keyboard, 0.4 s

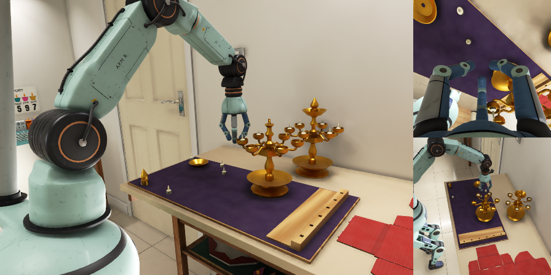R 88 259 976, 0 100 0, 80 0 -60, 31, tips 0 -23 146, 20 11 146, -20 12 147. Base. Camera 418, -1 25 97, 100 6 0

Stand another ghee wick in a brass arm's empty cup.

> a38 f74 w24
